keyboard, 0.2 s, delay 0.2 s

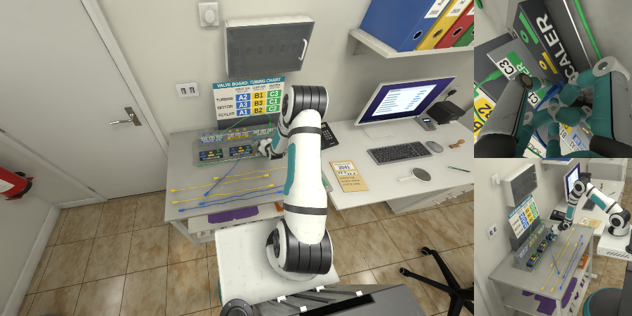R 168 834 717, -8 65 76, -97 11 -20, 29, tips 0 -18 145, 26 -8 108, 16 21 108, -11 19 146, 20 7 93. Base. Camera 1732, 0 81 59, 100 0 0

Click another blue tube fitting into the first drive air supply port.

> d2 r3 s4 x2
